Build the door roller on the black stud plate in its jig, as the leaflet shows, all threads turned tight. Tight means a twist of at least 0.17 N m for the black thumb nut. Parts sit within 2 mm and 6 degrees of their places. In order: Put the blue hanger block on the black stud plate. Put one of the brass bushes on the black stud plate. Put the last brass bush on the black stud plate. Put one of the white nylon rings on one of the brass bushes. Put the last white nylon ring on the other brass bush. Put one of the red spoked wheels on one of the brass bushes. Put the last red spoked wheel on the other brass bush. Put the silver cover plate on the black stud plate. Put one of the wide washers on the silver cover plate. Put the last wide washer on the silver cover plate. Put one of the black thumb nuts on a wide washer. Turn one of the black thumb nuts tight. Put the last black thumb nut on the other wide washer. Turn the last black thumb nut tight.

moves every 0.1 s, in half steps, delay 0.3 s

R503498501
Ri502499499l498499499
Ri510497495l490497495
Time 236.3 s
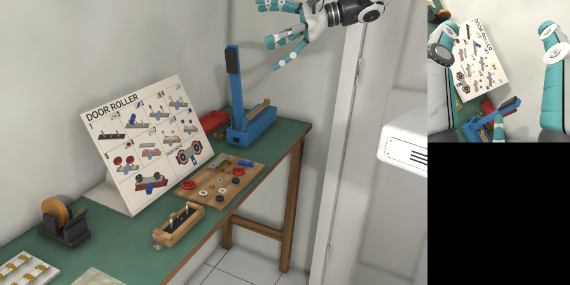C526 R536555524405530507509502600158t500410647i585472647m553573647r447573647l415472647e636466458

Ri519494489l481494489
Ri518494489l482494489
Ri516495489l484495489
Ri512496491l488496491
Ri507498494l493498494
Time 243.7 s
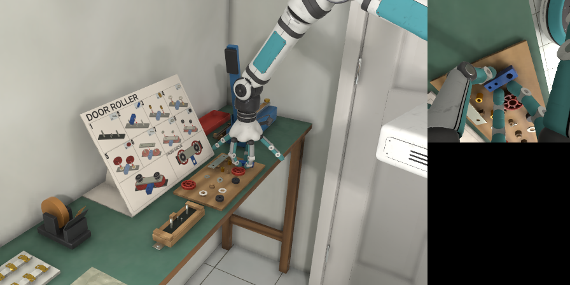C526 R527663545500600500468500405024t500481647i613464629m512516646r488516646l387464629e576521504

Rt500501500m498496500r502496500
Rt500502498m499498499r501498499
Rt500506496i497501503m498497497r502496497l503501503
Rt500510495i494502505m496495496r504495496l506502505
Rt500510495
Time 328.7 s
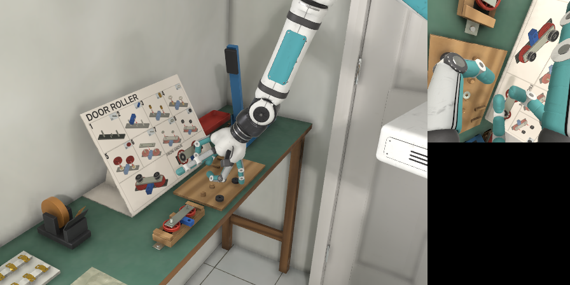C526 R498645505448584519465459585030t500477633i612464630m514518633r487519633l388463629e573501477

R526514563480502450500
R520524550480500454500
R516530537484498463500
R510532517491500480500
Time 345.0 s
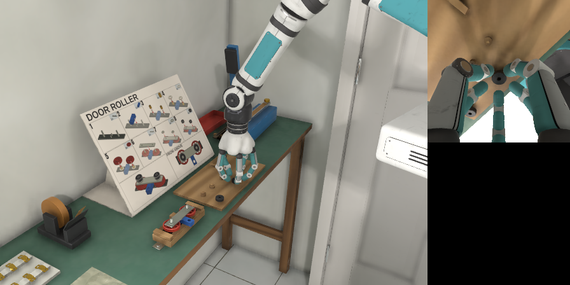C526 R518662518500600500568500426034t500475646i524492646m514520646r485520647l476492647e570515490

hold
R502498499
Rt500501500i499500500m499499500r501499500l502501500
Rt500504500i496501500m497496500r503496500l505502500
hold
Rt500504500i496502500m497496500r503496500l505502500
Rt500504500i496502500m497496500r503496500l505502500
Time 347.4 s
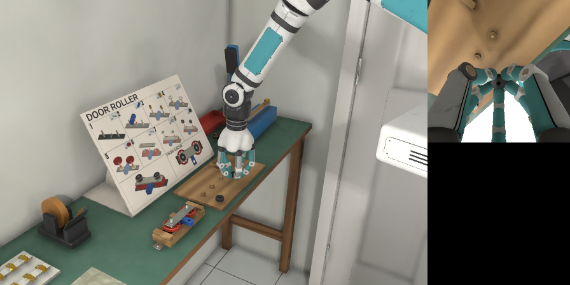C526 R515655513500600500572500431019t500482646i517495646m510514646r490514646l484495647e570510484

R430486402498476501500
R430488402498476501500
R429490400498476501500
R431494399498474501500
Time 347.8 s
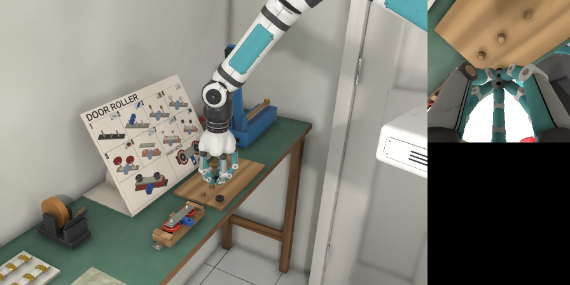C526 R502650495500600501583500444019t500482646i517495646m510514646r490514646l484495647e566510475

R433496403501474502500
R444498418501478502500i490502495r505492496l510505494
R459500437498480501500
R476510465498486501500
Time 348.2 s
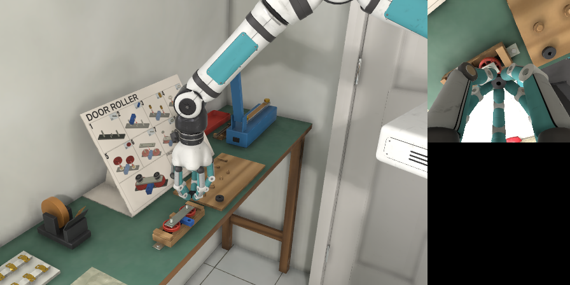C526 R484648471500600500593500463019t500482646i517495646m510514646r490514646l484495647e559519460

R491520484498492501500
R499516494
hold
R503496501501500502500
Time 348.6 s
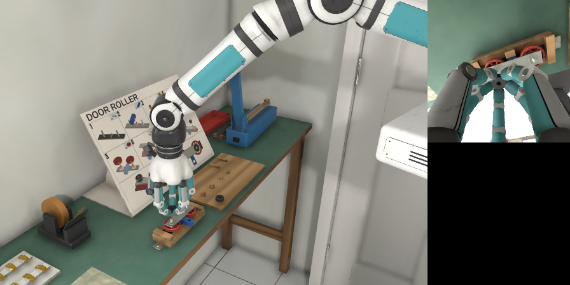C526 R475650460500600500597500475019t500482646i517495646m510514647r490514647l484495647e556525456

R503496501
hold
hold
R504500498
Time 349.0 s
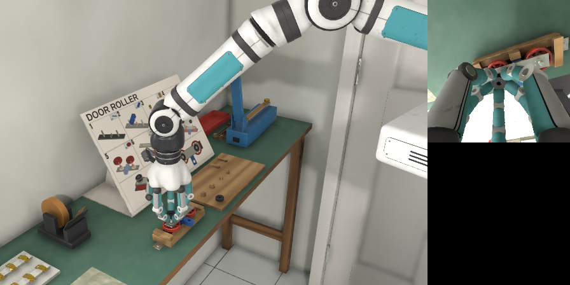C526 R475652459500600500597500476019t500482646i517495646m510514647r490514647l484495647e556526456

R504504498
R504506500
R503504501
R503506501
R502506499
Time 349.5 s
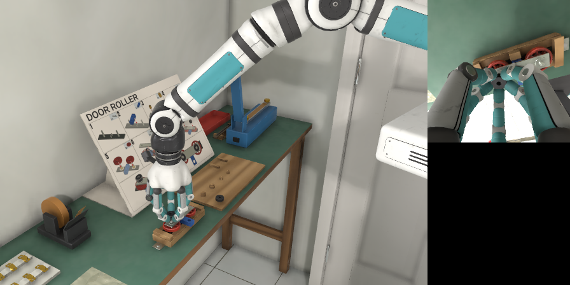C526 R475652459500600500597500476019t500482646i517495646m510514647r490514647l484495647e556526456

R504504498
hold
hold
Rm493491494r506491494l511503494
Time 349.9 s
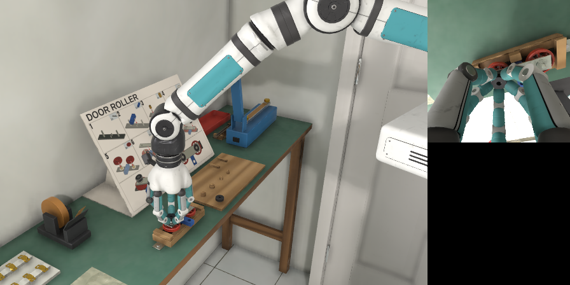C526 R475654459500600500597500476019t500482646i517495646m510514647r490514647l484495647e555528456

R503498501500502500500i489503494m492490494
R503498501500514500500t500507497r506490494l512504494
R503496501500534500500i488503493m492490493l512504493
R503496501500564500500
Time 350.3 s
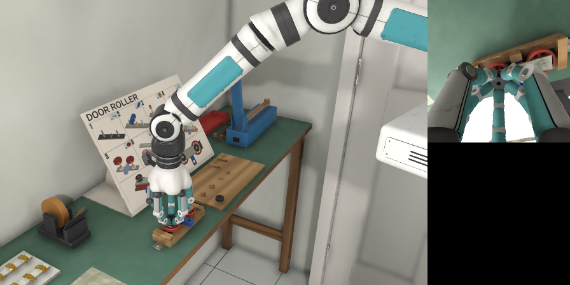C526 R475655459500600500597500476019t500482646i517494646m510514646r490514646l484495647e555528456

R502498499500590500500t500508496
R502498499500602500500
R502496499501604502500
R503496501501604502500
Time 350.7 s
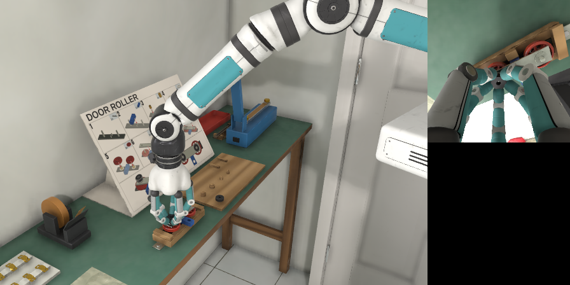C526 R475655459500600500583500444019t500482646i517494646m510513646r490513646l484495647e555528456

R504496500500604500500
R504498500500606500500
R502498499500606500500
R502498499498604501500
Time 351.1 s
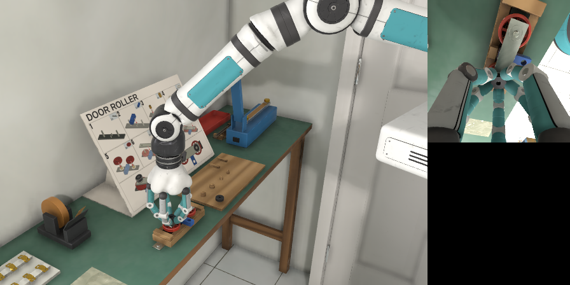C526 R475655459500600500519500402019t500482646i517494646m510513646r490513646l484495647e555528456

R503496501498604501500
R503496501500604500500
R504498498500604500500
R504498498500604500500
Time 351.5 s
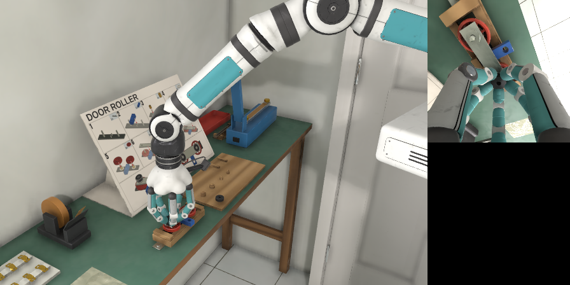C526 R475655459500600500444500417019t500482646i517494646m510513646r490513646l484495646e555528456

R504496498500606500500i489504494m492492494l513503493
R502498499500606500500
R502498499498604501500
R503498501498604501500
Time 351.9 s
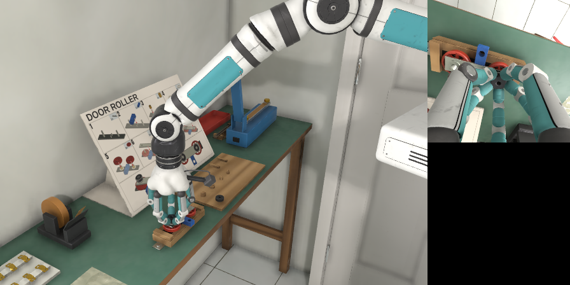C526 R475655459500600500402500482019t500482646i517494646m510513646r490513646l484495647e555528456

R504498500500604500500
R504498498500604500500
R504498498500606500500
R502498499500606500500
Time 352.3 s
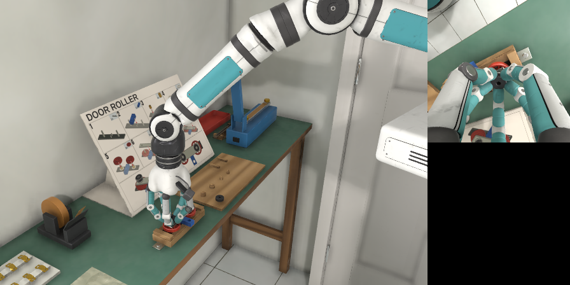C526 R475655459500600500412500548019t500482646i517495646m510514646r490513646l484494646e555528456

R502498499500604500500i489502494m492490494l512505493
R502498499501604502500
R502496499501604502500
R502496499500604500500
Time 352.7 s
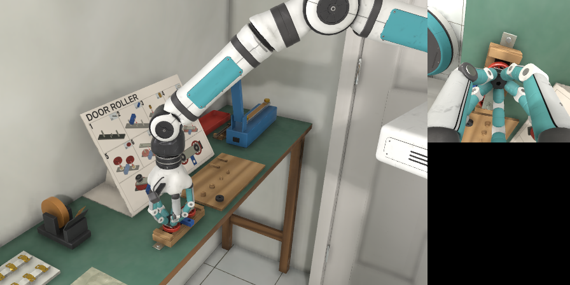C526 R475655459500600500482500598019t500482646i517495646m510514646r490513646l484494646e555528456

R502498499498604501500
R503498501501606502500
R503498501500606500500
R502498499500604500500
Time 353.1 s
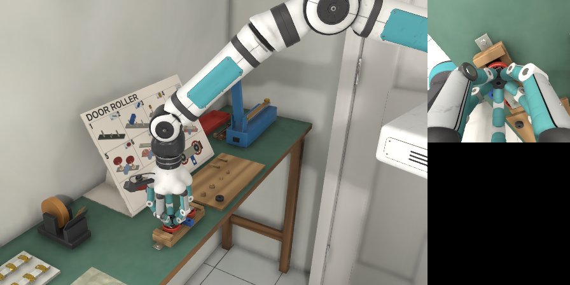C526 R475655459500600500557500582019t500482646i517494646m510514647r490514646l484495646e555528456

R502498499500576500500
R504498498501534502500
hold
R503498501
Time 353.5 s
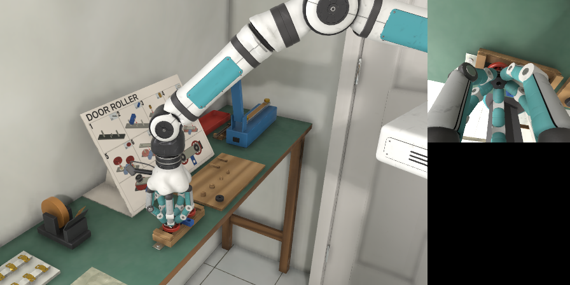C526 R475655459500600500598500520019t500482646i517494646m510514647r490513646l484495646e555528456

R503498501500500500500m492491493r506491494l512503494
Rt500504498i495501497m496496497r503496497l506501497
R503498501500494500500t500499500i500500501m500500501r500500501l500501500
R503496501500484500500i501500500m500501500r500501500l499500500
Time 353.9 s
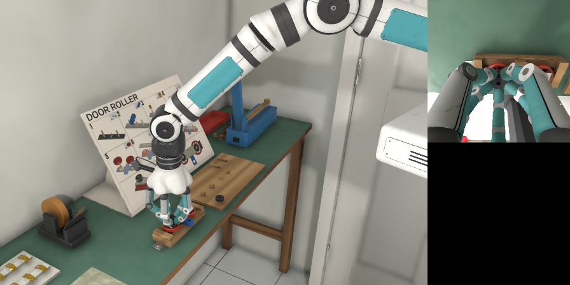C526 R475655459500600500599500512019t500482646i517494646m510514647r490513646l484495646e555528456

R503498501500472500500t500499500m501501500r499500500
R504498498500448500500i501499499r500501499l499500499
R504498498500418500500t500499500m501501500r499501500
R502496499500400500500t500497500i503498500m502502500r498503500l497500500
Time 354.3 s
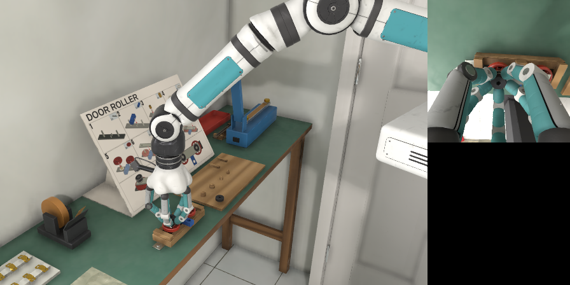C526 R475655459500600500598500518021t500481646i518494647m511515647r489515647l482494647e555528456

R503496501500396500500
R503498501500396500500m502502500
R503498501500396500500i501500500r499502500l498499500
R502498499500396500500
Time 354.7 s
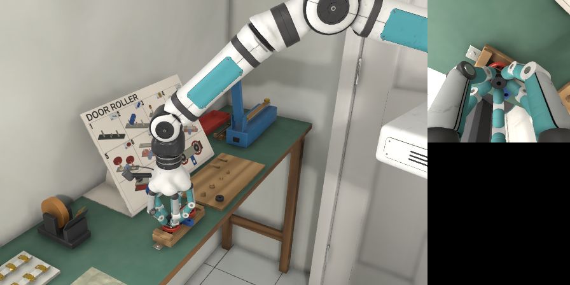C526 R475655459500600500568500574025t500479646i520493646m512516647r488516647l481494646e555528456

R502496499500396500500
R502496499500394500500i500500501m500501500
R503496501500394500500
R504498500500396500500
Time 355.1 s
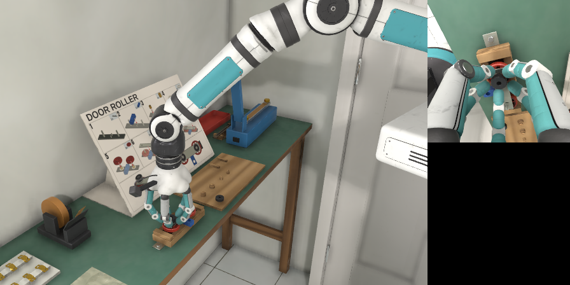C526 R475655459500600500496500600029t500477646i522493646m513518647r487518647l478493647e555528456

R504498500500396500500
R502498499500396500500
R502496499500396500500
R503498501500396500500
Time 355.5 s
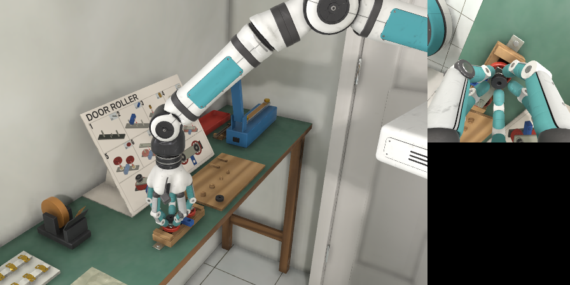C526 R475655459500600500426500567030t500477646i522493647m513519647r487519647l478493647e555528456

R503498501500396500500
R504498498500396500500
R504496498500396500500
R502496499500396500500
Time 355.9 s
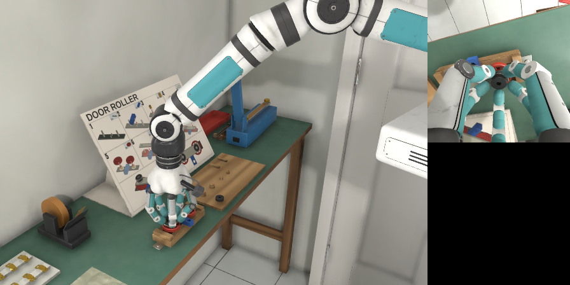C526 R475655459500600500400500495030t500477646i522493647m513519647r487519647l478493647e555528456

R503498501500394500500
R503498501500394500500
R503496501501396502500
R502496499501396502500
